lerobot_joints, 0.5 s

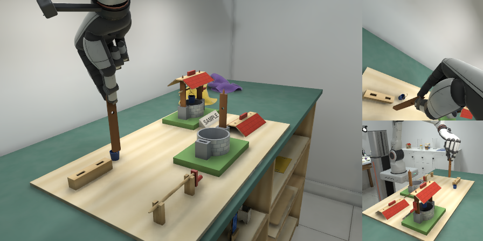R joints 8 7 97 -39 47 12, 677 -144 205, -1 -20 -98, 94 -35 6, 0, tips 21 54 176, 23 76 178, 9 64 90, -15 60 80, -31 59 73. Torso joints 432. Base. Camera 211 282 361, 51 -79 -34, -84 -54 -2
{"j1.pos": 7.7, "j2.pos": 7.3, "j3.pos": 96.7, "j4.pos": -39.2, "j5.pos": 47.0, "j6.pos": 12.2, "grip.pos": 0, "thumb_x.pos": 21.3, "thumb_y.pos": 53.6, "thumb_z.pos": 175.9, "index_x.pos": 23.1, "index_y.pos": 76.4, "index_z.pos": 178.3, "middle_x.pos": 9.2, "middle_y.pos": 63.9, "middle_z.pos": 89.8, "ring_x.pos": -14.6, "ring_y.pos": 60.0, "ring_z.pos": 80.0, "little_x.pos": -30.9, "little_y.pos": 59.3, "little_z.pos": 72.8, "t1.pos": 432.0, "forward.pos": 0.0, "left.pos": 0.0, "turn_left.pos": 0.0}

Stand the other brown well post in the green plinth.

{"j1.pos": 7.6, "j2.pos": 5.5, "j3.pos": 96.8, "j4.pos": -54.1, "j5.pos": 61.5, "j6.pos": 29.4, "grip.pos": 0, "thumb_x.pos": 22.1, "thumb_y.pos": 60.1, "thumb_z.pos": 174.0, "index_x.pos": 24.1, "index_y.pos": 69.9, "index_z.pos": 176.2, "middle_x.pos": 9.2, "middle_y.pos": 63.9, "middle_z.pos": 89.7, "ring_x.pos": -14.9, "ring_y.pos": 60.5, "ring_z.pos": 79.6, "little_x.pos": -30.2, "little_y.pos": 59.2, "little_z.pos": 72.8, "t1.pos": 432.0, "forward.pos": 0.0, "left.pos": -0.2, "turn_left.pos": 0.0}
